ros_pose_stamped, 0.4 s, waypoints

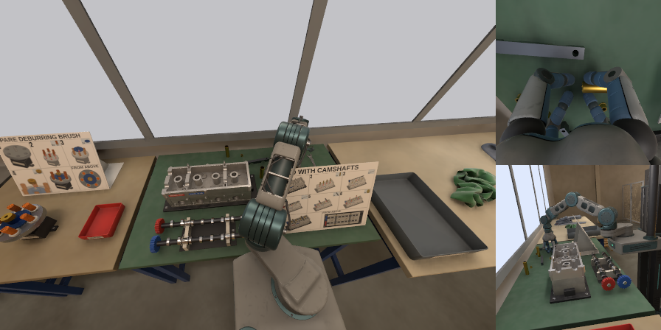R 626 -145 18, 0 0 -100, -54 84 0, 29, tips 0 -22 157, 26 0 158, 0 25 158, -27 0 157. Base. Head -6 49. Camera 17 156 743, 66 -7 -75, -10 -99 0
pose: {position: {x: 0.6263, y: -0.1446, z: 0.0179}, orientation: {x: 0.282, y: -0.960, z: -0.001, w: 0.001}}
gripper: {position: 0.0289}
thumb: {thumb_x: 0.0000, thumb_y: -0.0224, thumb_z: 0.1566}
index: {index_x: 0.0264, index_y: 0.0000, index_z: 0.1576}
middle: {middle_x: 0.0000, middle_y: 0.0255, middle_z: 0.1576}
ring: {ring_x: -0.0270, ring_y: 0.0000, ring_z: 0.1567}
base: {forward: 0.0000, left: 0.0000, turn_left: 0.000}
head: {pan: -0.101, tilt: 0.850}

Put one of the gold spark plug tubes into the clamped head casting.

pose: {position: {x: 0.6220, y: -0.1440, z: 0.0327}, orientation: {x: 0.282, y: -0.959, z: 0.010, w: -0.016}}
gripper: {position: 0.0256}
thumb: {thumb_x: 0.0000, thumb_y: -0.0225, thumb_z: 0.1566}
index: {index_x: 0.0229, index_y: 0.0000, index_z: 0.1564}
middle: {middle_x: 0.0000, middle_y: 0.0219, middle_z: 0.1564}
ring: {ring_x: -0.0274, ring_y: 0.0000, ring_z: 0.1568}
base: {forward: 0.0002, left: 0.0000, turn_left: 0.000}
head: {pan: -0.104, tilt: 0.850}
